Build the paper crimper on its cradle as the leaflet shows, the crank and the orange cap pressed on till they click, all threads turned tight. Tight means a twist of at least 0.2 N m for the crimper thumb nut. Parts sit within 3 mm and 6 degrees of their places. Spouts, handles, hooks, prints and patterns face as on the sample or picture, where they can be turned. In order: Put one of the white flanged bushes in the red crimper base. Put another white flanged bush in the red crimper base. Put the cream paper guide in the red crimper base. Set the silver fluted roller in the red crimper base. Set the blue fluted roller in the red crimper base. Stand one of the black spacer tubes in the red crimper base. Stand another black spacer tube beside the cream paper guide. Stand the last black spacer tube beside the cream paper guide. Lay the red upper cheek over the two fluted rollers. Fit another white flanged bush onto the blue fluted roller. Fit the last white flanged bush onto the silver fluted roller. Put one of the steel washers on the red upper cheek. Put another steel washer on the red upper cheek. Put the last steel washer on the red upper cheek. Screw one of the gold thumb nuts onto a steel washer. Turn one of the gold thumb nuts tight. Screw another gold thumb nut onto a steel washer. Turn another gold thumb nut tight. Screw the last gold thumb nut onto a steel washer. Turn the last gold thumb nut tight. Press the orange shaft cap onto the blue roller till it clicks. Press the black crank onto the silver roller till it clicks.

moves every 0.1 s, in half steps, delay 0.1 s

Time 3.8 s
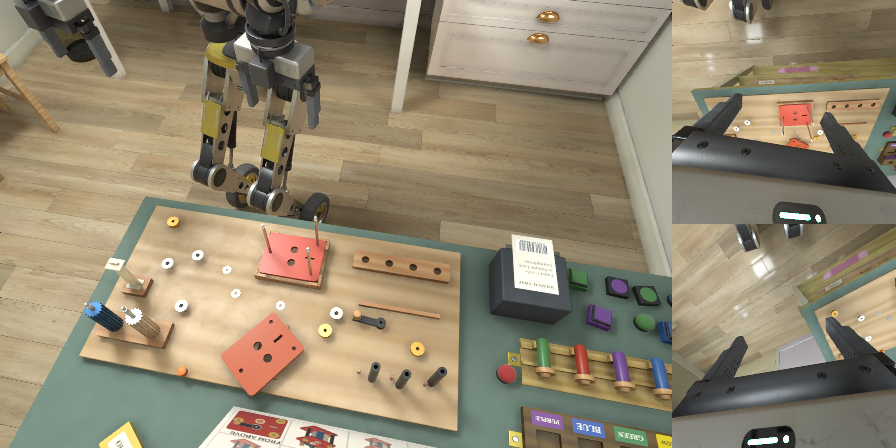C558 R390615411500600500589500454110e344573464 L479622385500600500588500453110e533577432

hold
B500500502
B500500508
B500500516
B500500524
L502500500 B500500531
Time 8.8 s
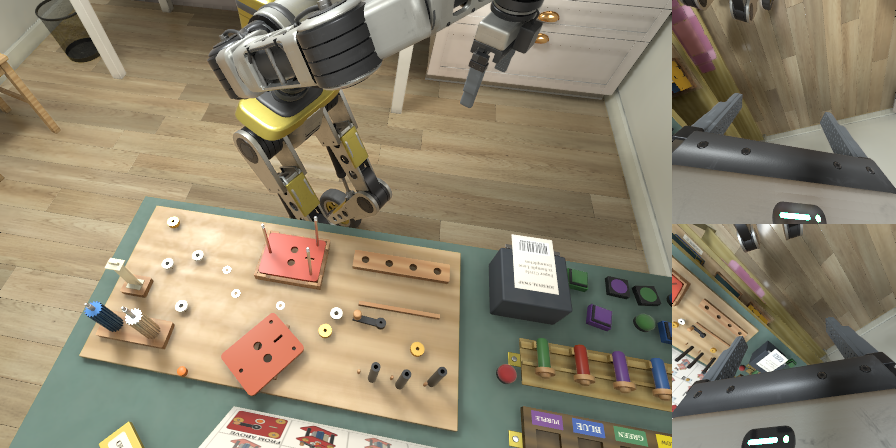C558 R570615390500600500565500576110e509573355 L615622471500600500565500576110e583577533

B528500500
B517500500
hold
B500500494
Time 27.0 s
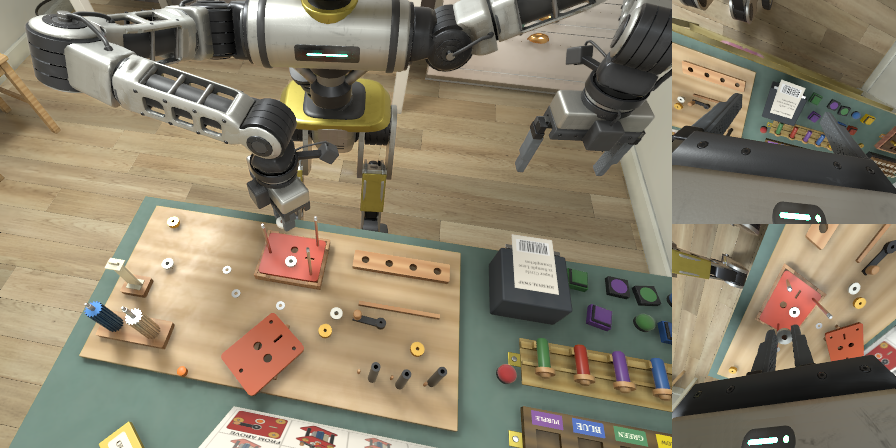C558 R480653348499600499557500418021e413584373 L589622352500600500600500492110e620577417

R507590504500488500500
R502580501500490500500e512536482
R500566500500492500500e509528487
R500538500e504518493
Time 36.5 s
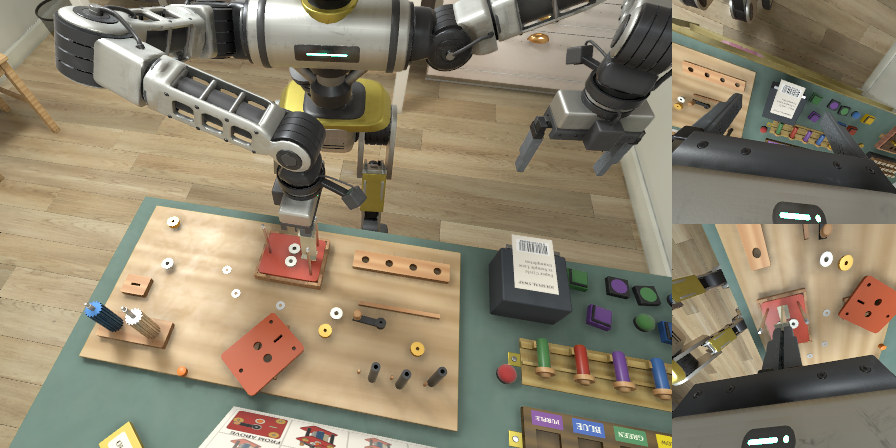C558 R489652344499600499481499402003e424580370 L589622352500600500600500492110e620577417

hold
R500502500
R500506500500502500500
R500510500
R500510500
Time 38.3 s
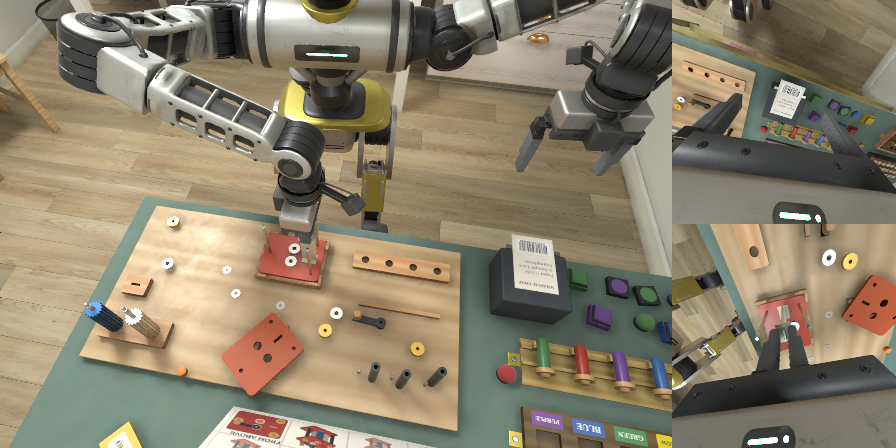C558 R489655343499600499480499402013e424581369 L589622352500600500600500492110e620577417

R435460466500498500500
R408478453502498499525
R399490449e440510525
R399494451
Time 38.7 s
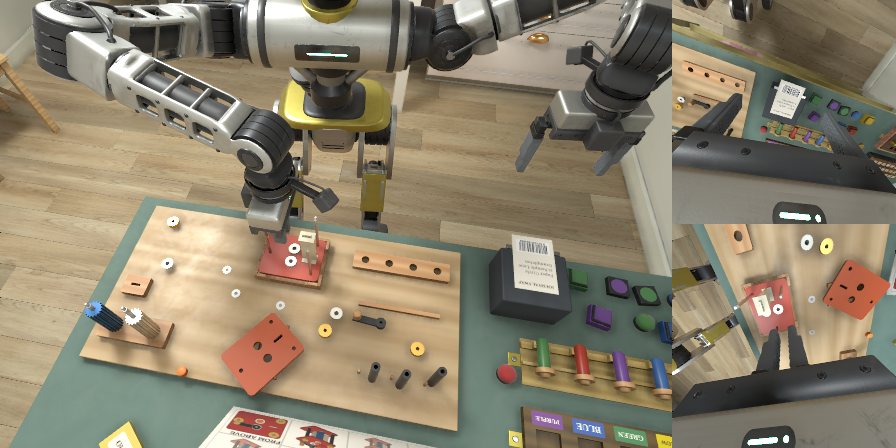C558 R476646337499600499481499402021e415580373 L589622352500600500600500492110e620577417

R399492451500498500500
R399494449
R399494449
R399492449
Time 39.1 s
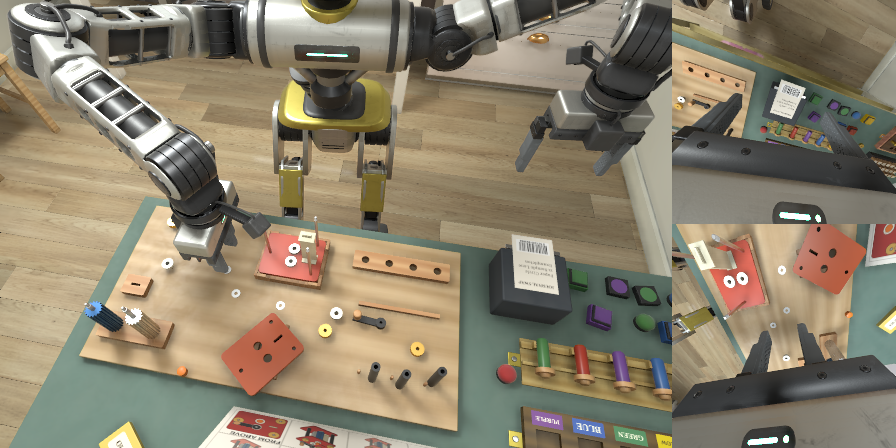C558 R455645326500600500482500402038e404584378 L589622352500600500600500492110e620577417

R399492451
R399494451500498500500e489510505
R401494450
R413500455
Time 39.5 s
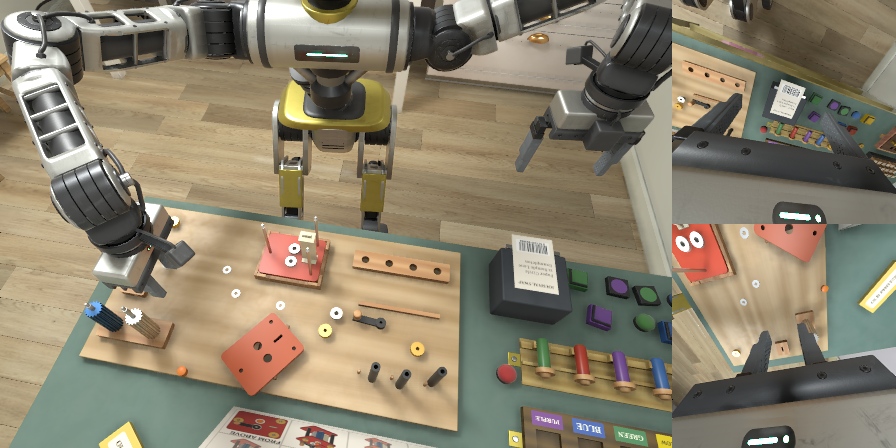C558 R433644316500600500482500402038e400587380 L589622352500600500600500492110e620577417

R435514468499498502500
R461518480
R485510492
hold
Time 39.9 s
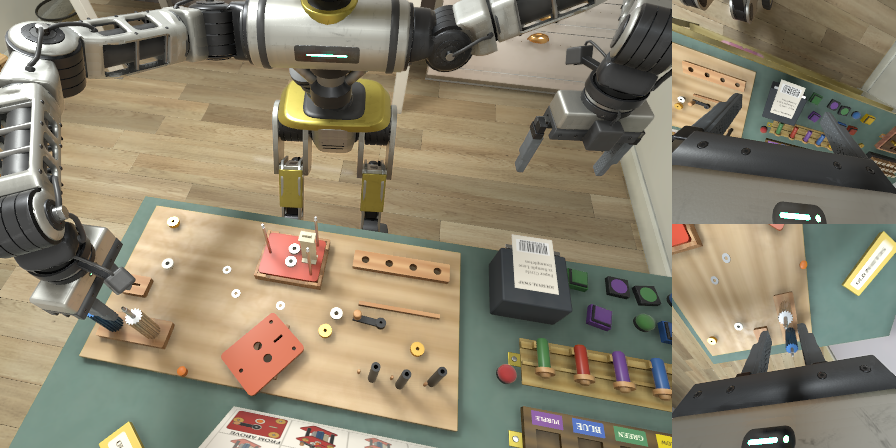C558 R418645309500600500484500401038e400591378 L589622352500600500600500492110e620577417

hold
hold
hold
R500518500500500500479
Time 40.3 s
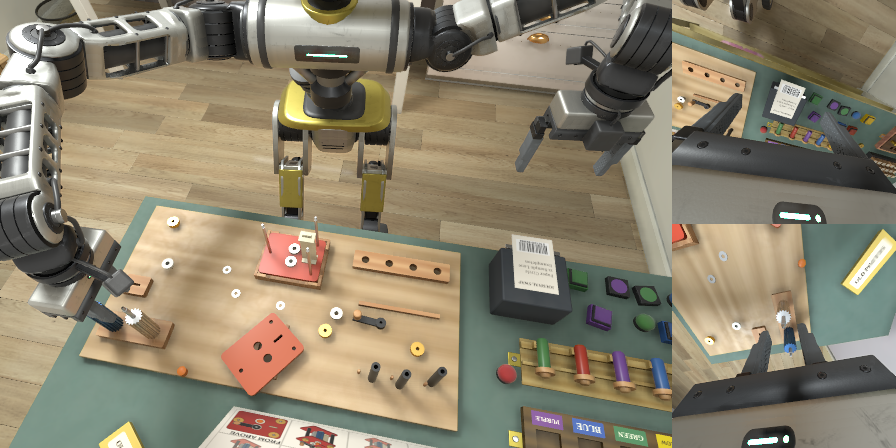C558 R418646308500600500484500401038e400591378 L589622352500600500600500492110e620577417

R500534500
R500540500
R500534500
R501532502
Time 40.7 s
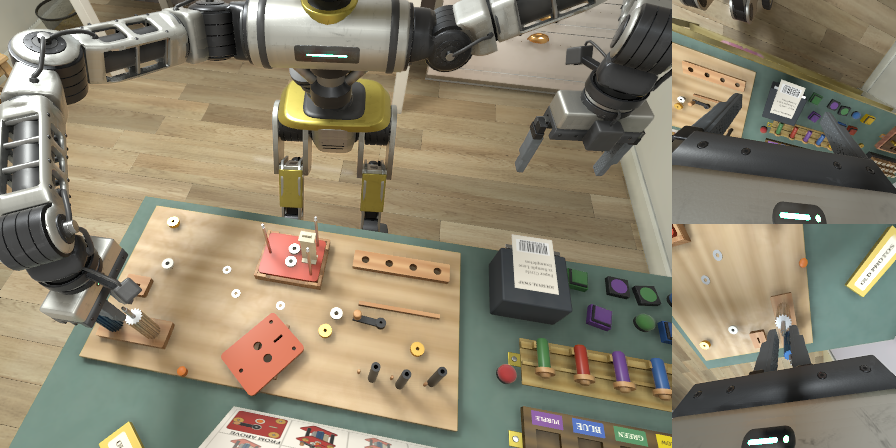C558 R418652308500600500484500401017e399593378 L589622352500600500600500492110e620577417

R500528500
R500518500
hold
hold
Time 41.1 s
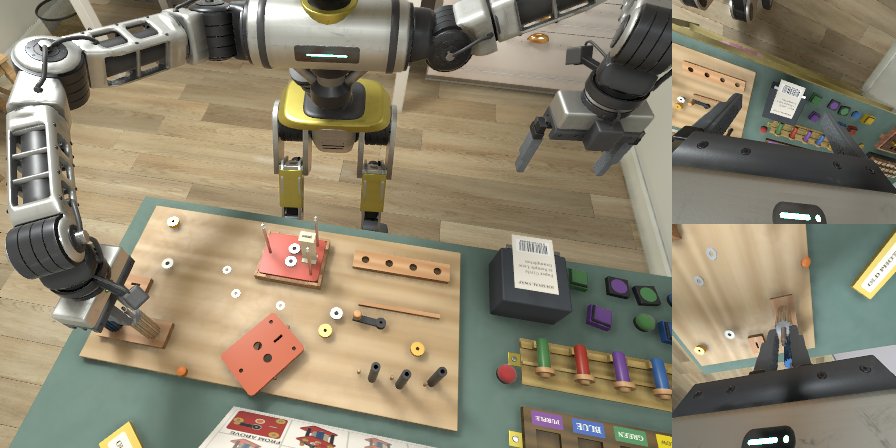C558 R418657308500600500484500401017e399595378 L589622352500600500600500492110e620577417

R500500500500500500483
hold
hold
hold
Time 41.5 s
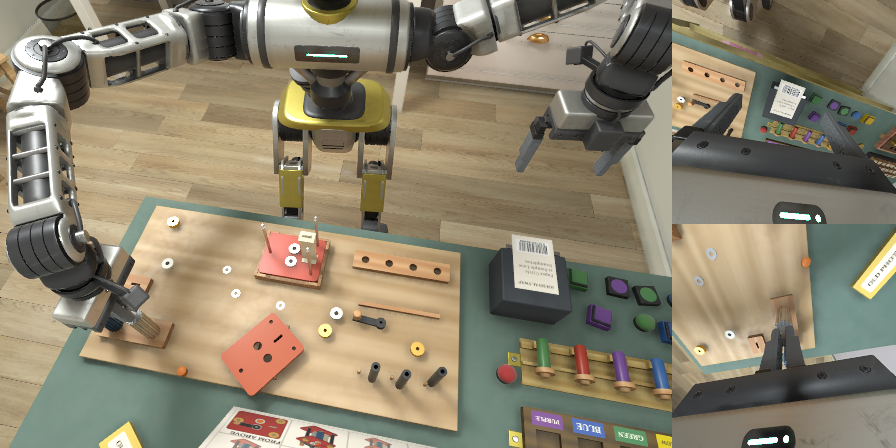C558 R418657308500600500484500401007e399595378 L589622352500600500600500492110e620577417

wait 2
R500478500
R505458503
R531450516
R561460533
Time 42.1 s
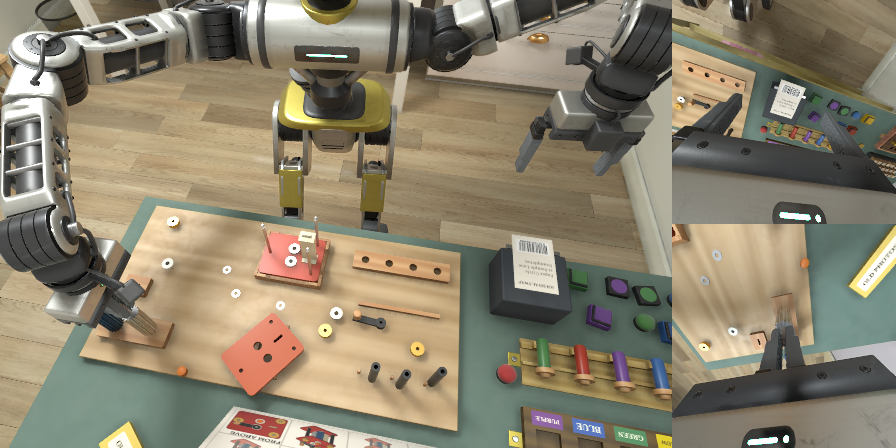C558 R419651309500600500484500401007e399594378 L589622352500600500600500492110e620577417

R581474544e501472510
R590486548e506472507
R595492551e513476501
R595492551e516480498
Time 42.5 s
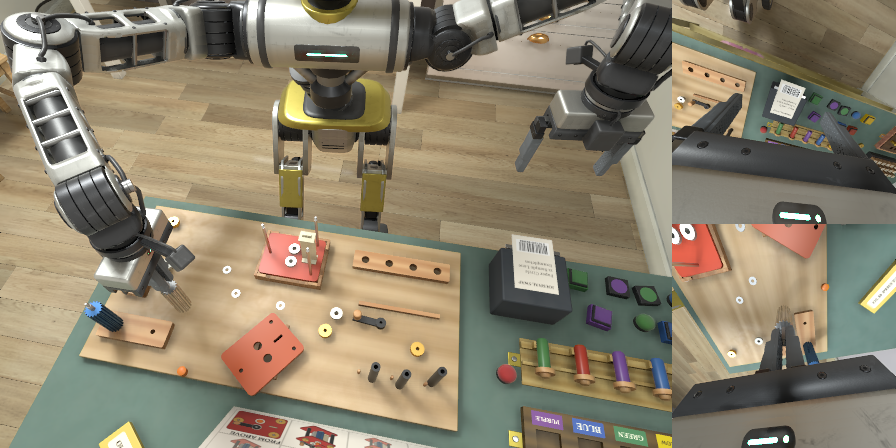C558 R439646320499600500484499401007e400587380 L589622352500600500600500492110e620577417

R595490551e521480494
R595492551e528478490
R593492551
R593492551
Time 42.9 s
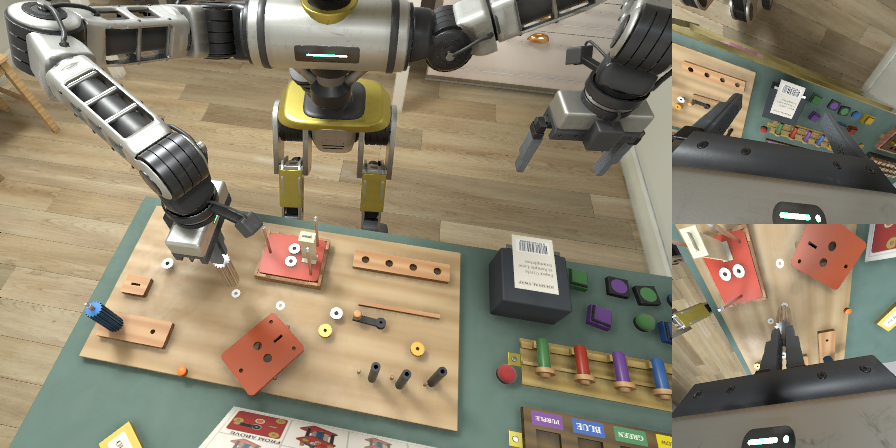C558 R457645329499600500484499401007e404583379 L589622352500600500600500492110e620577417

R594492549
R590496548
R568514535
R539530522
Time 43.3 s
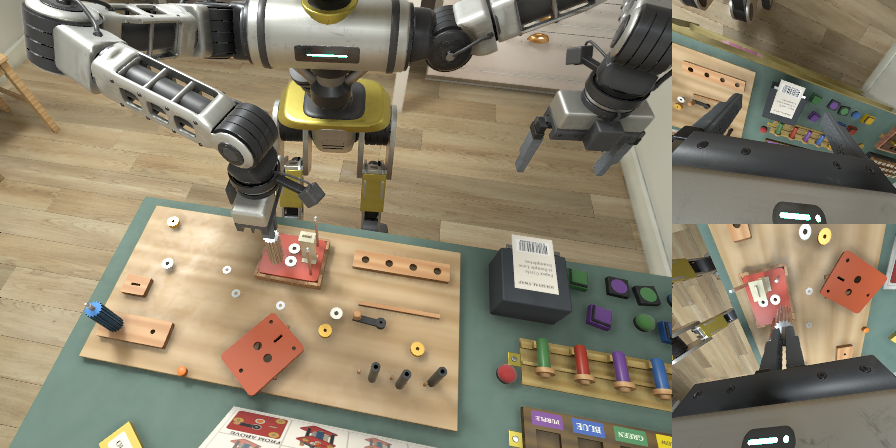C558 R476644340499600500484499401007e413579375 L589622352500600500600500492110e620577417

R517526510
hold
hold
hold
R498502501
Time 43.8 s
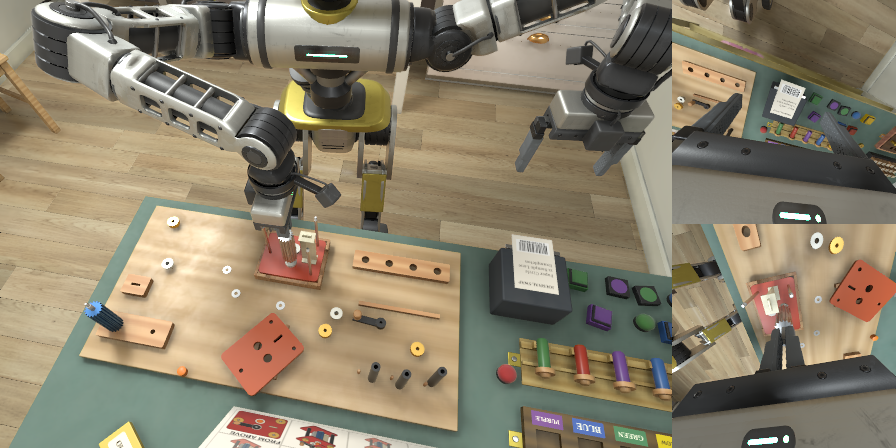C558 R480648342500600500484500401007e416580373 L589622352500600500600500492110e620577417

R498506501
R500510500
R500510500
R500510500e502496499
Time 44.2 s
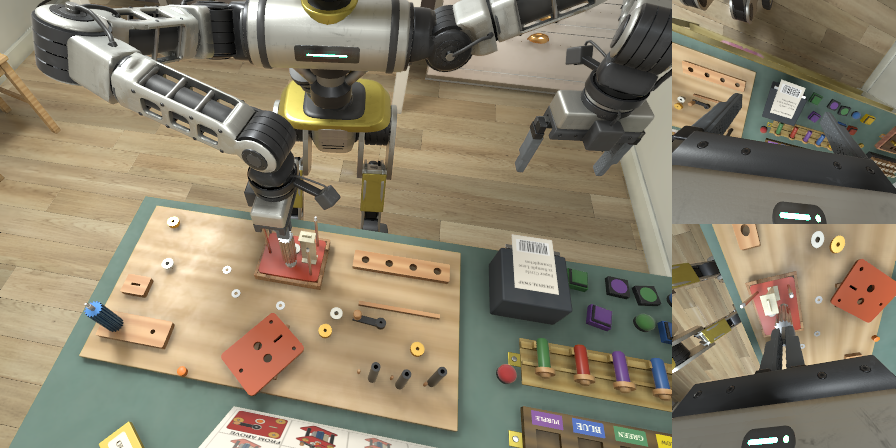C558 R480650342500600500484500401007e416581373 L589622352500600500600500492110e620577417

R499510498
R500512500
R500514500
R500508500
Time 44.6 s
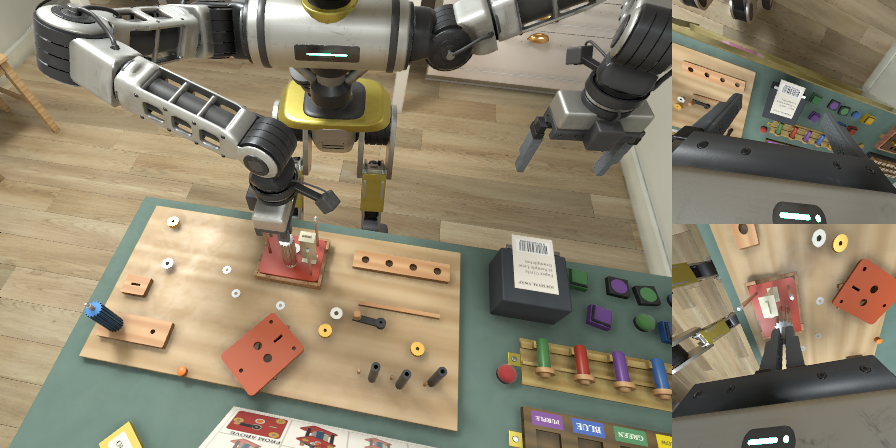C558 R480653342500600500484500401007e416581372 L589622352500600500600500492110e620577417

hold
hold
R500502500500500500510
R500502500500500500508
hold
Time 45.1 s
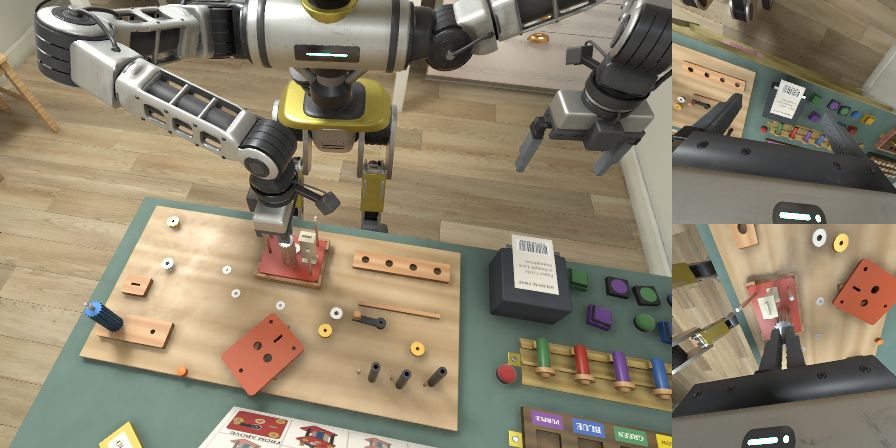C558 R480653342500600500484500401017e417581372 L589622352500600500600500492110e620577417

hold
R500488500
R500468500
R500448500500496500500
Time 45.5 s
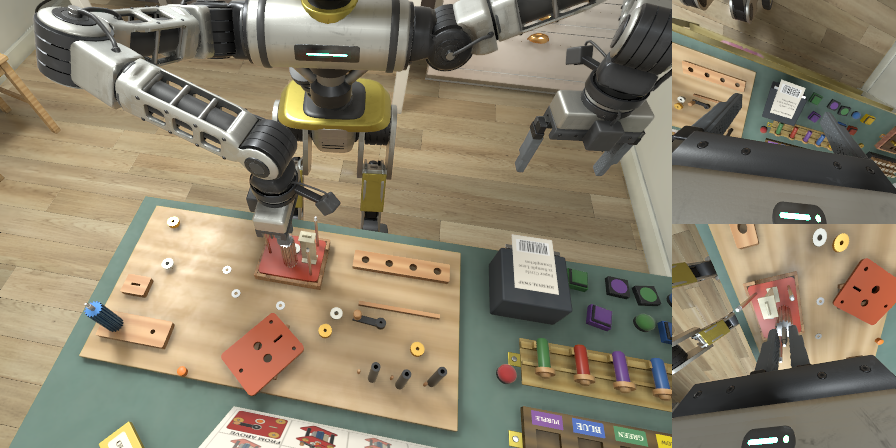C558 R480652342499600500484500401015e416580373 L589622352500600500600500492110e620577417

R498436499500490500500
R475446490500482500523
R435474476500474500500
R407498465500470500500
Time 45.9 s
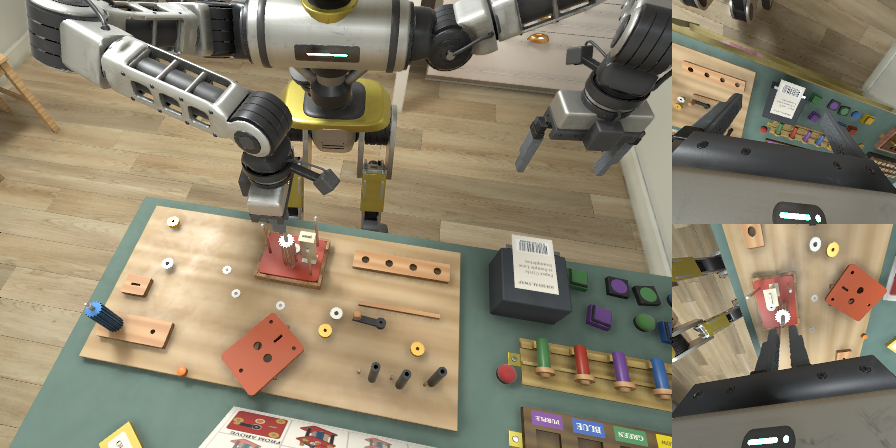C558 R478641341499600500491499400015e415578375 L589622352500600500600500492110e620577417

R398506462500468500500e441524527
R398506460500468500500e447522527
R396506460500468500500e453524523
R396508462501468502500e458524522
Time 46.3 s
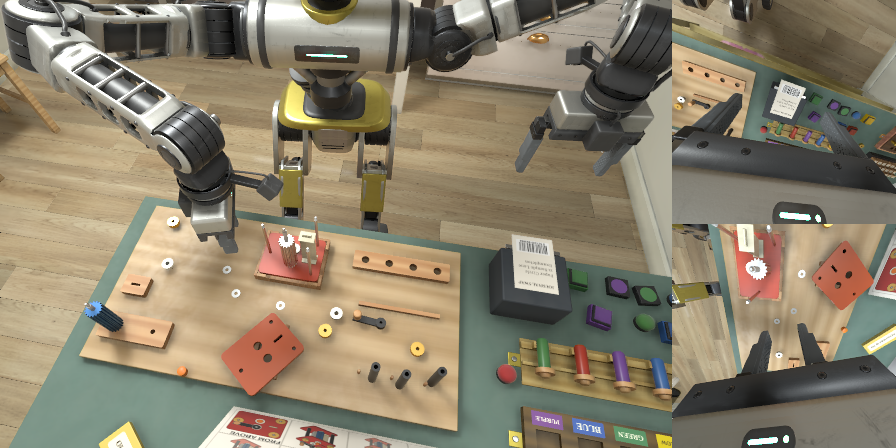C558 R457641333500600499514499401038e402583380 L589622352500600500600500492110e620577417

R396508462501468502500
R398506462500468500500
R398506460500468500500
R398506462501466502500
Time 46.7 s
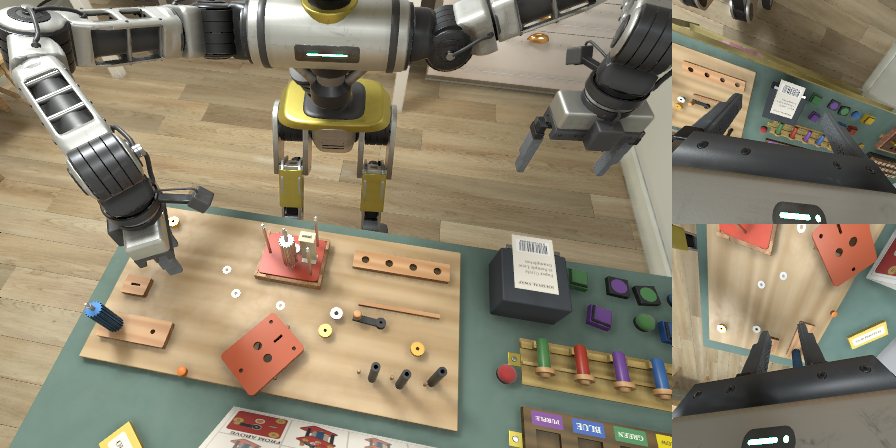C558 R435642325500600500536500407038e394588384 L589622352500600500600500492110e620577417

R398506462499466502500
R398506462498468501500
R398506462500468500500
R419518468500470500500e507510488
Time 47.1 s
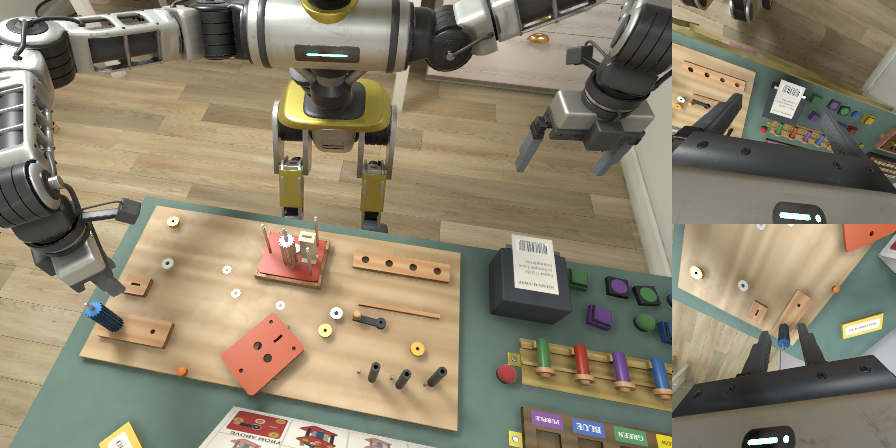C558 R413644316500600500557500418038e391593385 L589622352500600500600500492110e620577417

R453536480501476502500
R481534491499484502500
R495518497
R498504499
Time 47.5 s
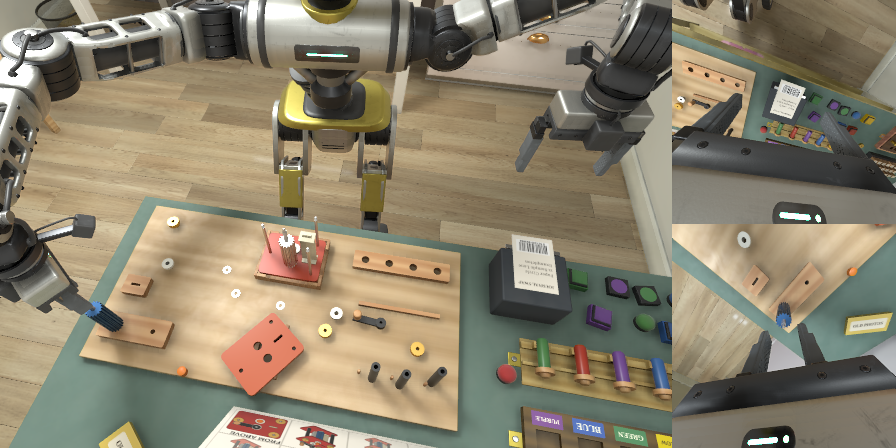C558 R401649312500600500571500429038e392596383 L589622352500600500600500492110e620577417

R500500500500500500500
hold
R502508499500500500479
R500522500
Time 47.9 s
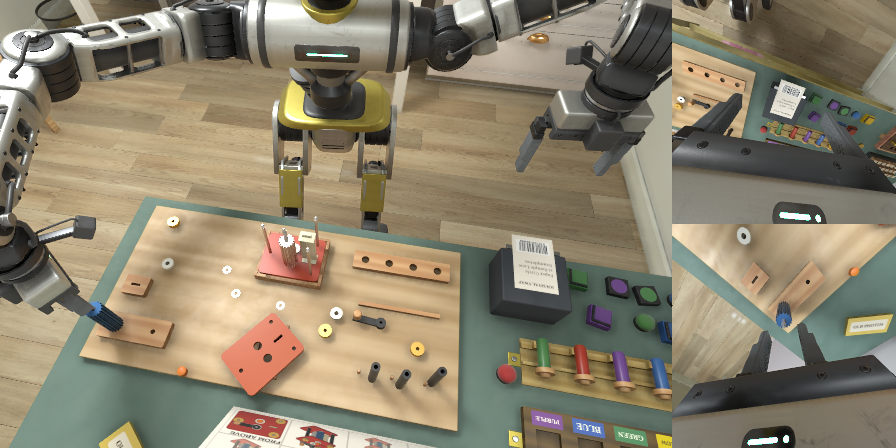C558 R400650312500600500571500430038e392596383 L589622352500600500600500492110e620577417

R501532502
R501532502
R500528500
R500524500
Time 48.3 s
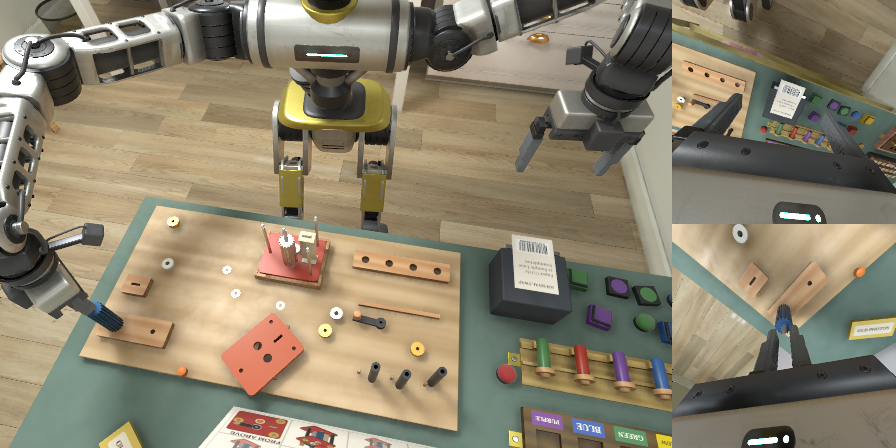C558 R401656312500600500571500430017e391598383 L589622352500600500600500492110e620577417

R500520500
hold
hold
R500498500500500500483
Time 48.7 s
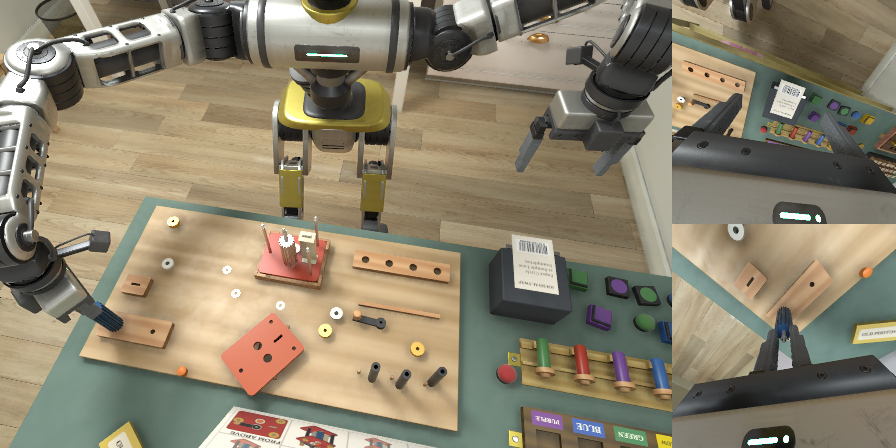C558 R401660312500600500571500430017e391600383 L589622352500600500600500492110e620577417

hold
hold
hold
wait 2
R500476500
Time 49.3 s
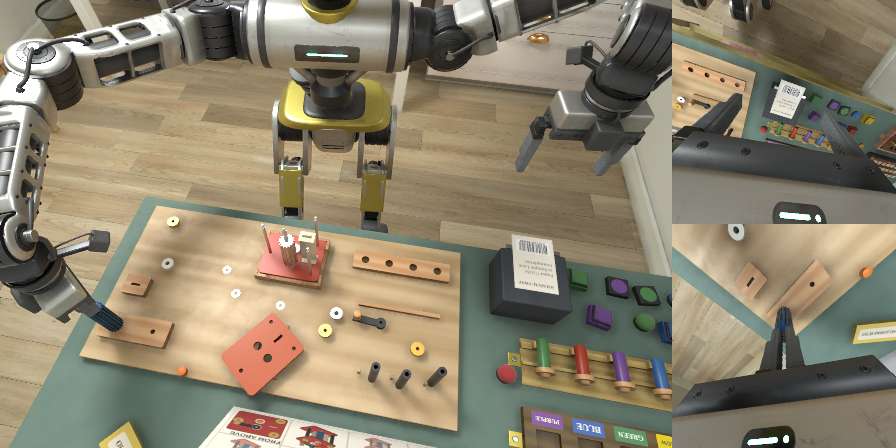C558 R400659312500600500571500430007e391600383 L589622352500600500600500492110e620577417

R505452503
R530440512
R559440525
R578444537
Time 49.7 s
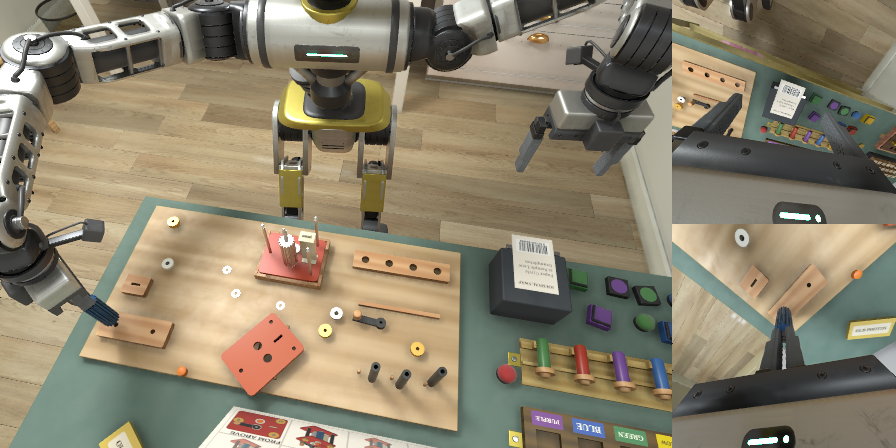C558 R403652313500600500571500430007e391597384 L589622352500600500600500492110e620577417

R588450542
R593454543e507468509
R595454542e511468503
R595452544e516468498
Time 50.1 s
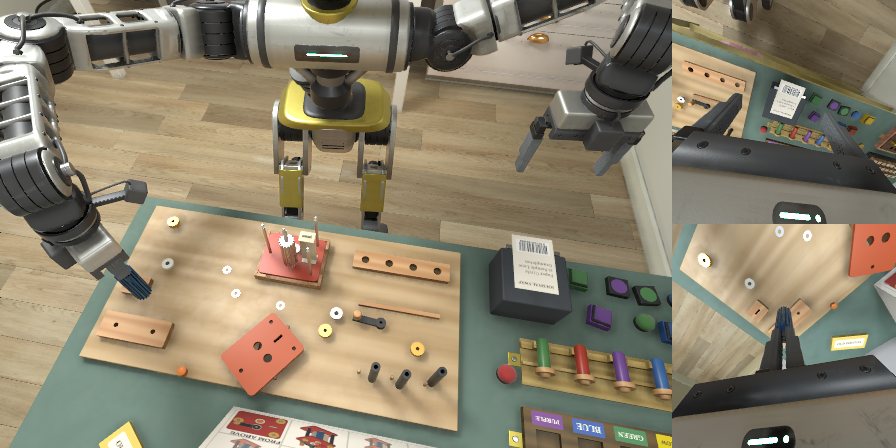C558 R421641321500600500571500430007e391591387 L589622352500600500600500492110e620577417

R595452544e521468494
R593452543e527466493
R593454543e532466489
R593454543e538464487
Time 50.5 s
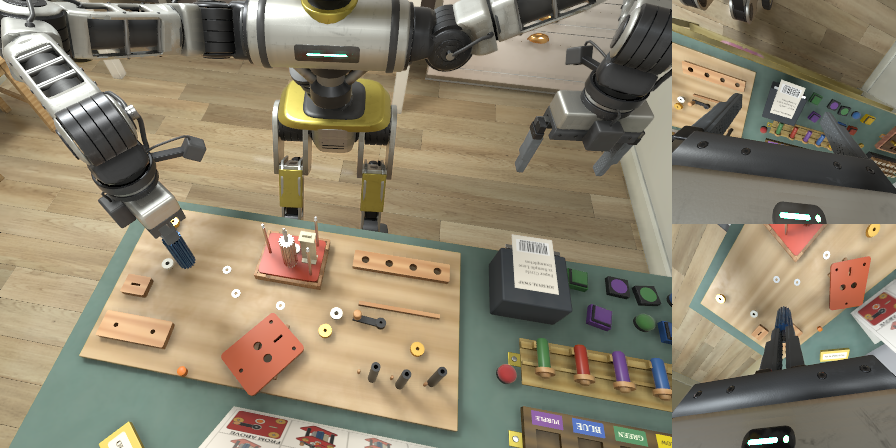C558 R441631331500600500571500430007e395584386 L589622352500600500600500492110e620577417

R593454543e542464486
R595452542e548462487
R595454542e553460488
R595464542e557464489
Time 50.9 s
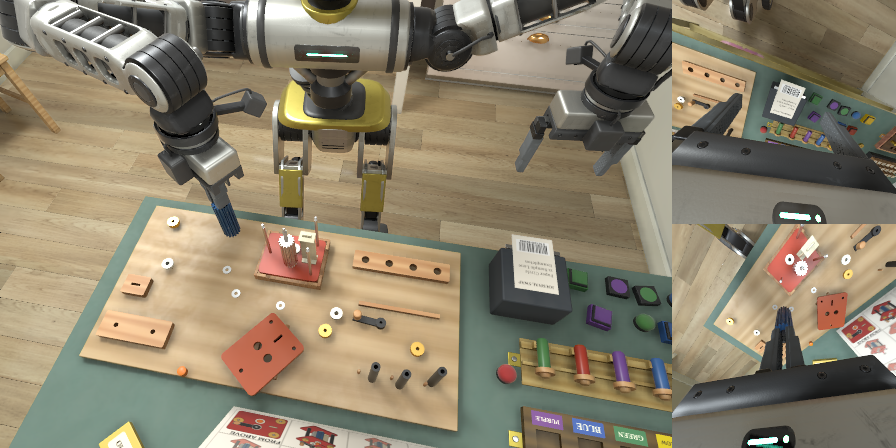C558 R461621340499600500571500430007e405576383 L589622352500600500600500492110e620577417

R590482542e555472487
R564522530e535494484
R535562515e514512482
R514588505e499526482
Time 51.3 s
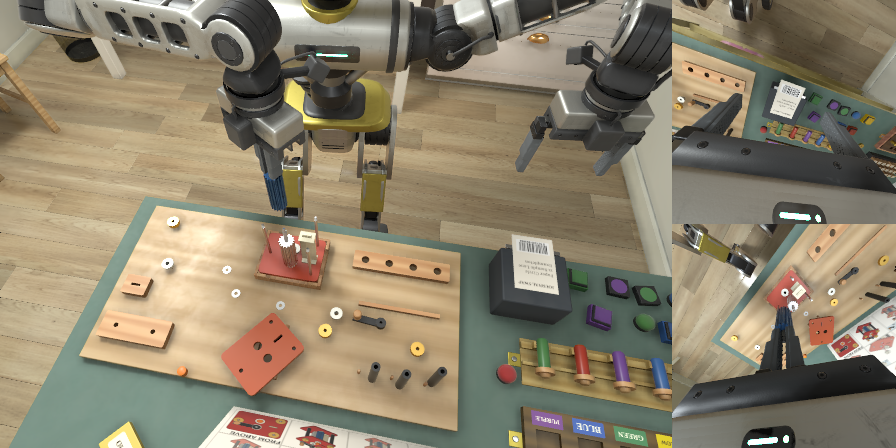C558 R479618348499600500571500430007e415570380 L589622352500600500600500492110e620577417

R504592501
R500592500
R498588501
R498580501
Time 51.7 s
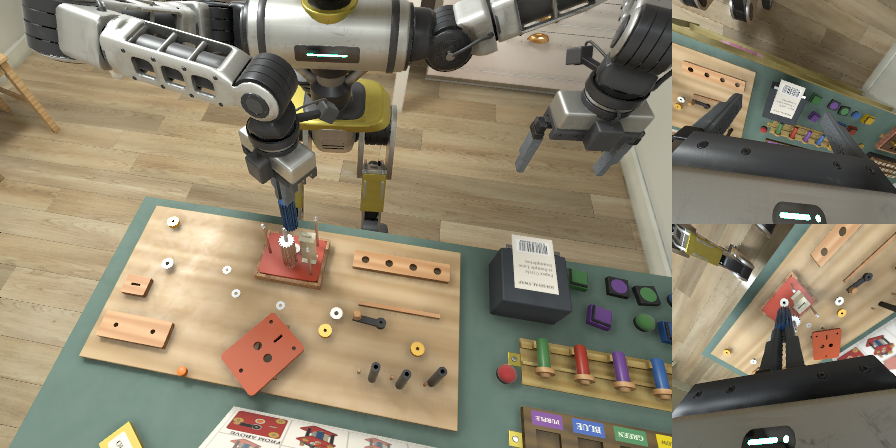C558 R481637349500600500571500430007e415577376 L589622352500600500600500492110e620577417

R500566500
R500538500
hold
hold
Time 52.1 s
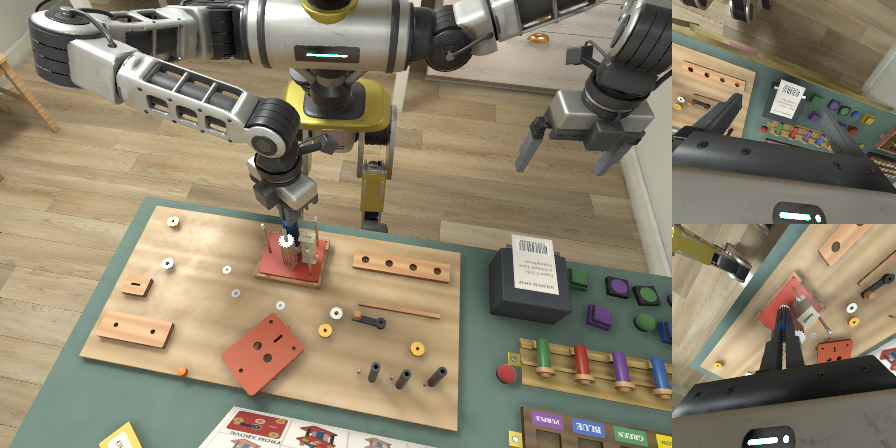C558 R481651349500600500571500430007e414583373 L589622352500600500600500492110e620577417

hold
R499502498
R499506498
R499508498e504498499
R500508500
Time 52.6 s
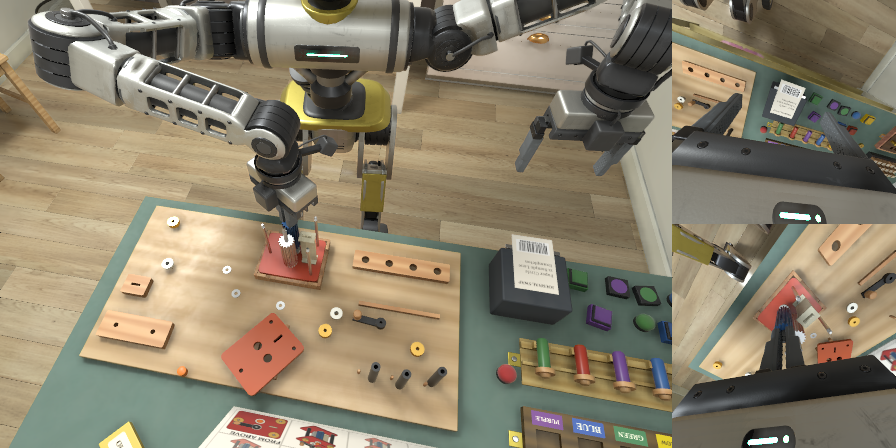C558 R481652349500600500571500430007e414583372 L589622352500600500600500492110e620577417

R500508500
R498512501
R500514500
R500514500
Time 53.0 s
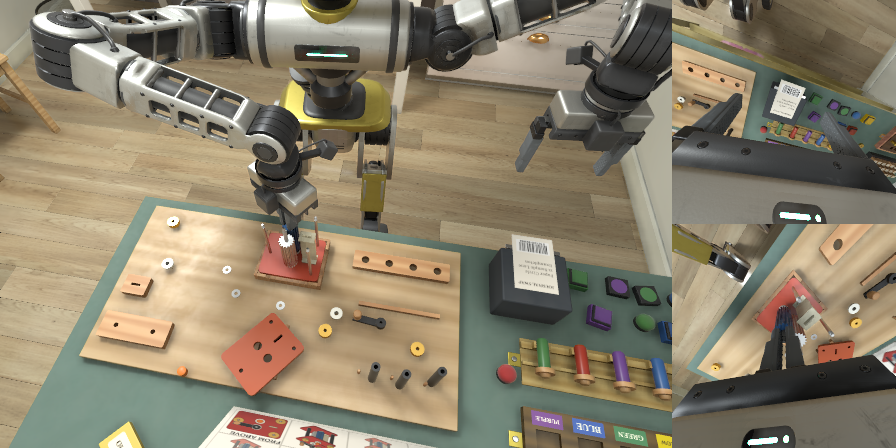C558 R481654349500600500571500430007e414584372 L589622352500600500600500492110e620577417

R500508500
hold
hold
R500500500500500500510
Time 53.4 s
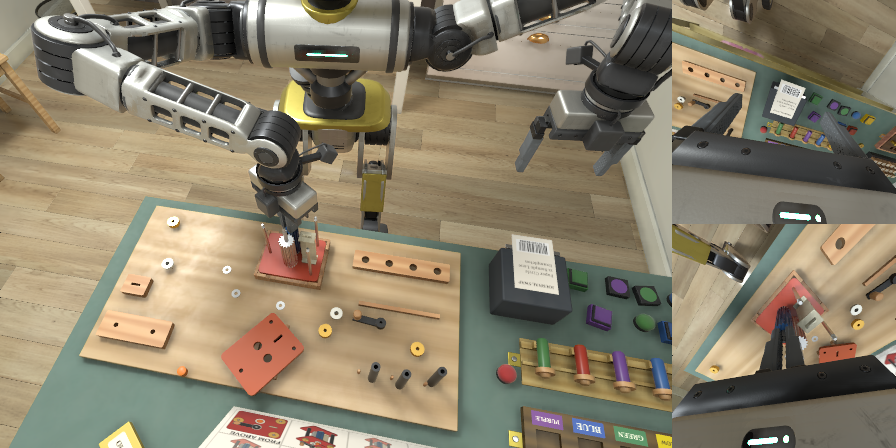C558 R481656349500600500571500430007e415584372 L589622352500600500600500492110e620577417

R500500500500500500508
hold
hold
R500490500
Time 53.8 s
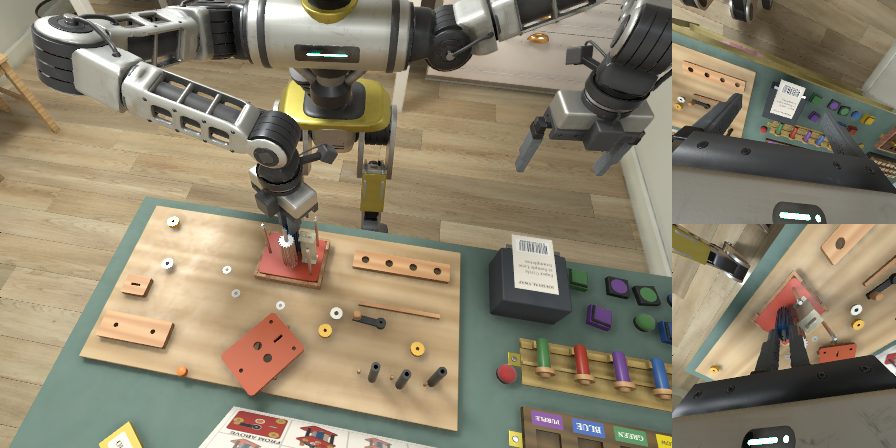C558 R481656349500600500571500430015e415584372 L589622352500600500600500492110e620577417

R500470500
R498448501
R494434500
R471440500500502500500
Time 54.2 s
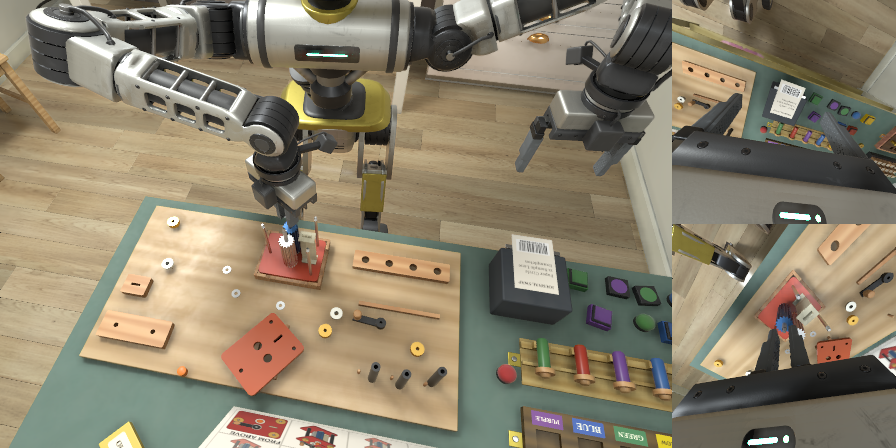C558 R480646349500600500571500430015e414581374 L589622352500600500600500492110e620577417

R431464498500504500500e446490538
R402486500500504500500e426502549
R394492500
R396492499500504500500
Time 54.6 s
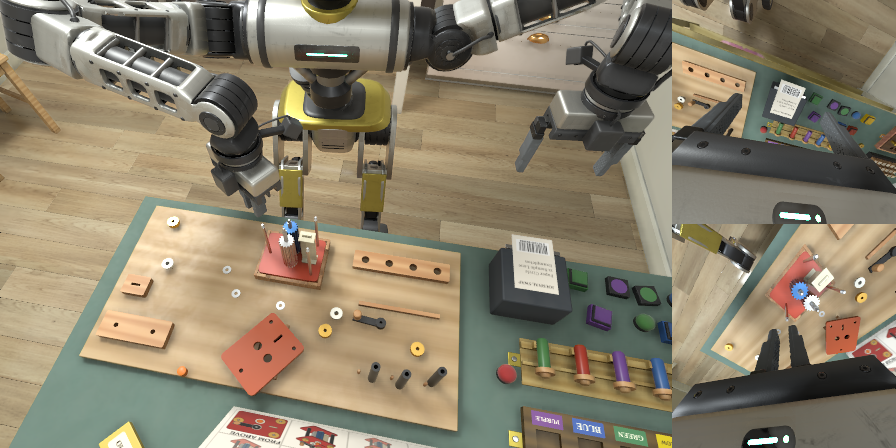C558 R465641349500600500570500428015e404580381 L589622352500600500600500492110e620577417

R396494498
R396494498501504502500
R396492499e447522558
R396492499501504502500e454520558
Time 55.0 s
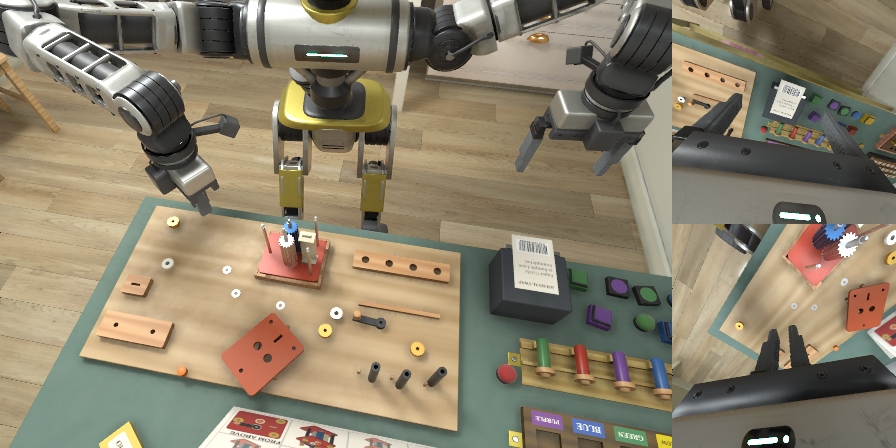C558 R443639348500600500568500427015e389585393 L589622352500600500600500492110e620577417

R396492499e459524555
R396494499500502500500e464528551
R398496497500504500500e470528548
R423512498
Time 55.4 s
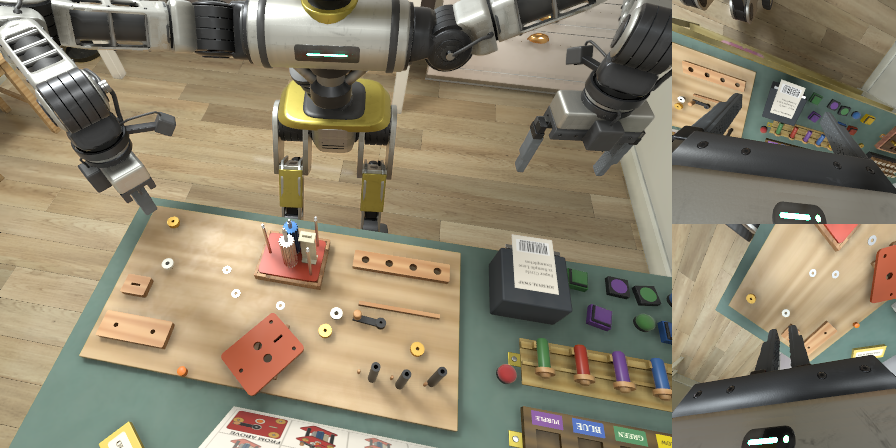C558 R421638348500600500566499425015e379591405 L589622352500600500600500492110e620577417

R460536498
R490540501
R500522500
R502506499500502500500
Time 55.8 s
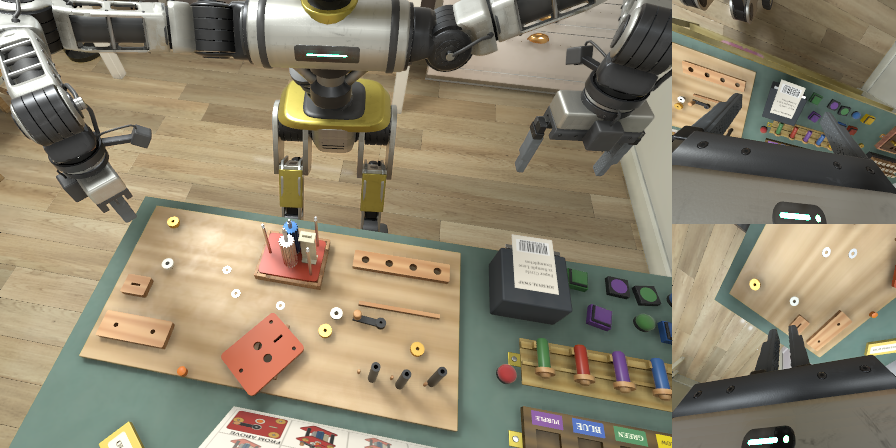C558 R413644348500600500566500425015e376596410 L589622352500600500600500492110e620577417

hold
hold
hold
L504500499
L508502498497498503500
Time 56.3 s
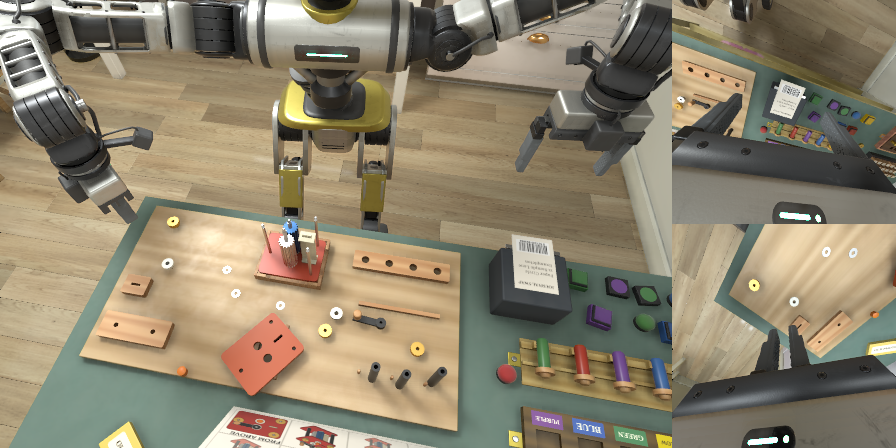C558 R413644348500600500565500424015e376596410 L589622352500600500600500492110e620577417

L511502495495496505500
L517504493494496508500e509516512
L522504490492496510500e512520513
L523506487491496511500e516530514
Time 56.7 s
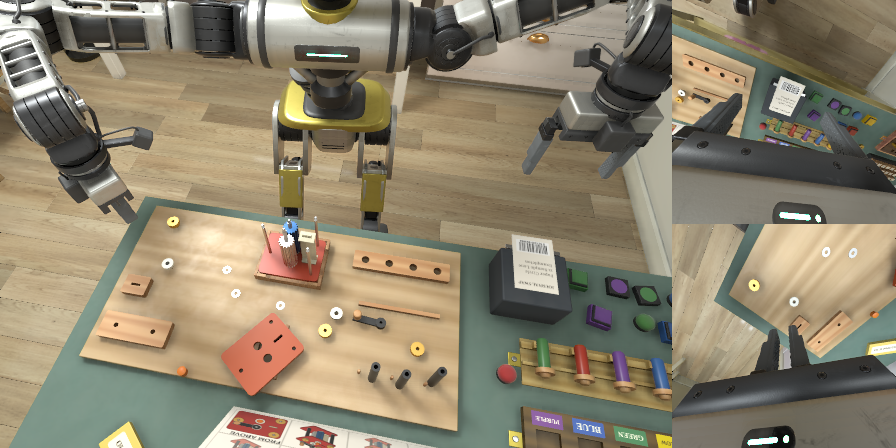C558 R413644348500600500565500424015e376596410 L592623351496600496600504495110e621580418

L527510484491496513500e518536512
L528514482490496515500e518542512
L528518480488496516500e518548512
L525522477486496516500
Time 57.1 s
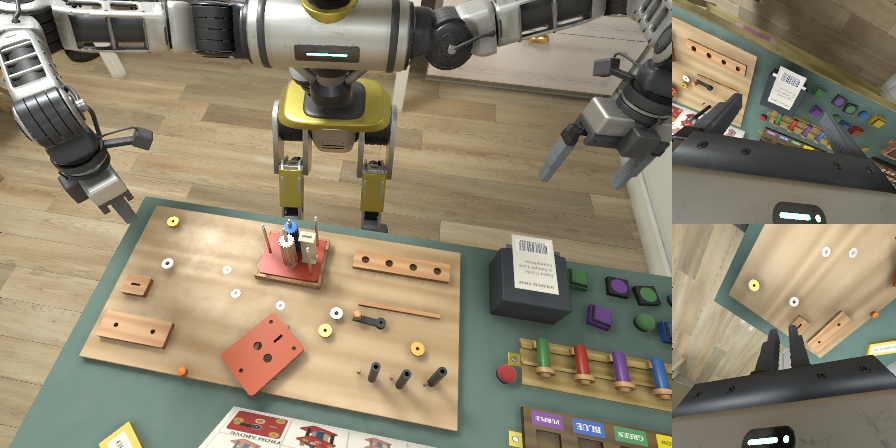C558 R413644348500600500565500424015e376596410 L598626347484598487599516497110e626590422

L519526472486498518500
L513530465486502518500e513562488
L507532459486504518500e510560483
L497534453486506518500e507562473
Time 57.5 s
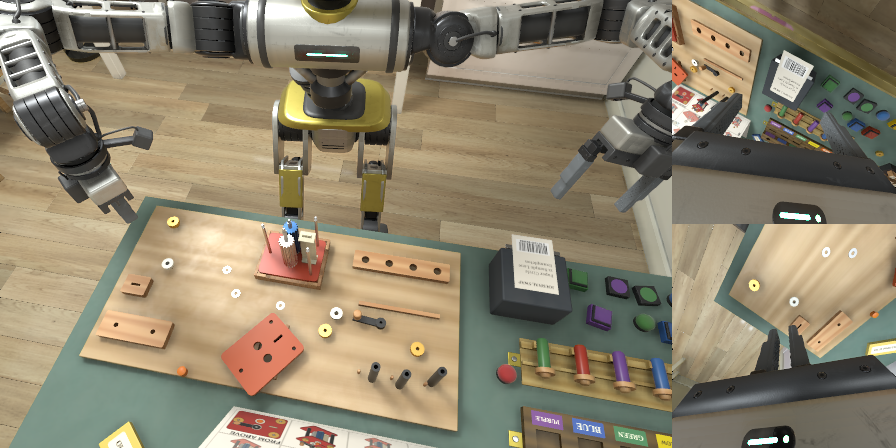C558 R413644348500600500565500424015e376596410 L601631341472594479596528495110e628600421

L486536448488508516500
L473536441487512514500e499560451
Re501496502 L462534436487516512500e491550444
L450526431488518509500e486538435
